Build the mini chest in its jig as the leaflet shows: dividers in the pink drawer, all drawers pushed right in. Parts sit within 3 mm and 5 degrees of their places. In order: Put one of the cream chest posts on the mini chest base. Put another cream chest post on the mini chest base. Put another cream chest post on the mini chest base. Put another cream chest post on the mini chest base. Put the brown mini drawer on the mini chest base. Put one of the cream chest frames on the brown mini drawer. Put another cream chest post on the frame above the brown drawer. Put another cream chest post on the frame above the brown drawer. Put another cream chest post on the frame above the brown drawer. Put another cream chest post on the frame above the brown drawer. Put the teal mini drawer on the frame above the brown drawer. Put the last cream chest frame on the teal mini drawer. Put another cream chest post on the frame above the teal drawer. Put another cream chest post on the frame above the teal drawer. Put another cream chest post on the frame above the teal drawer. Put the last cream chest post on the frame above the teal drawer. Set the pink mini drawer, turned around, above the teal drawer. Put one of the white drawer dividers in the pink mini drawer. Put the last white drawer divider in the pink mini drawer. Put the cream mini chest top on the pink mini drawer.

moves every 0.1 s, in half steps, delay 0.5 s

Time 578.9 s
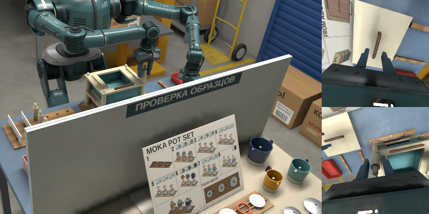C535 R514714607500600500418500443036e444669582 L567746620500600500443500582036e563673693

R417516451502500501500e421510446
R416530450
R416538450
R416540450
R416540450
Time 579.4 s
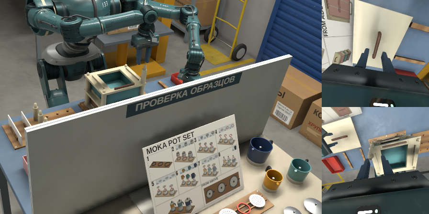C535 R509697603501600499418500443033e439658579 L567746620500600499442500582036e563673693

R417540451
R417540451
R417538451
R417540451
R417540451
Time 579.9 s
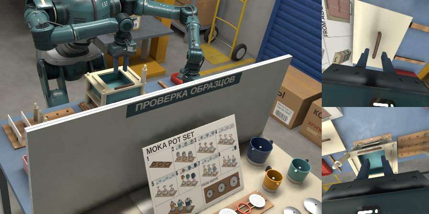C535 R486705589501600500418501443033e416663566 L567746620500600500443500582036e563673693

R418540454e411516510
R419542452e412514515
R419542452e413512521
R419542452e419518527
R419540452e424524530
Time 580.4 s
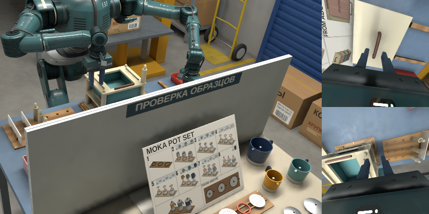C535 R463716575501600500418501443033e390671561 L567746620500600500443500582036e563673693

R419540452e427516533
R419542452500498500500
R430540457
R448534467
R467526480
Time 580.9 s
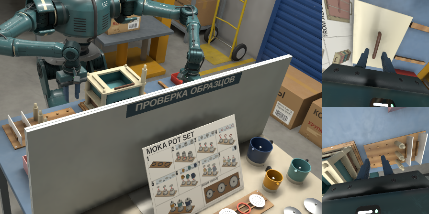C535 R443726563501600500418500443033e366675566 L567746620500600500443500582036e562673693

hold
R498502499
hold
hold
hold
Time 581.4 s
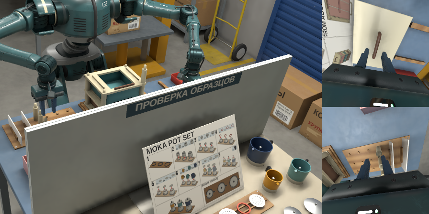C535 R421738550501600500418501442033e350678574 L567745620500600500443500582036e562673693

R502520501
R502542501500502500500
R499558502
R499564502
R500554500
R500536500500500500500
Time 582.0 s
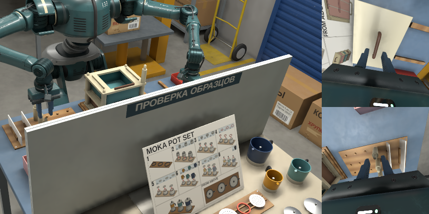C535 R420740549501600500418500442033e349679574 L567746620500600500443500582036e562673693

R500518500
hold
hold
R500500500500500500480
hold
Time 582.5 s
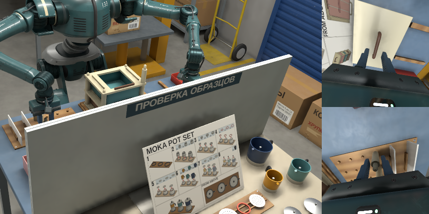C535 R420754549500600500418500443033e351683574 L567746620500600500443500582036e562673693

hold
hold
R502496501
R503474502
R507450507
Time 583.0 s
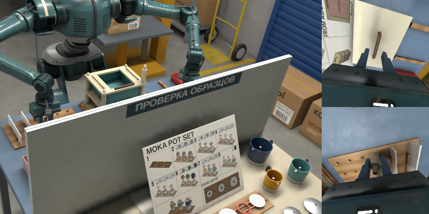C535 R420756549500600500418500443028e351683573 L567746620500600500443500582036e562673693

R521436526
R539434546
R553436560e531484480
R559440567
R559442569
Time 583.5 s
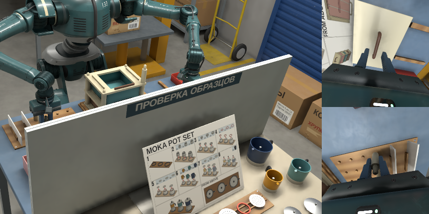C535 R420753549500600500418500443021e351683573 L567746620500600500443500582036e563673693

R559444569502500501500
R559444569
R559442569
R559442569500500500500
R559444569e587466482
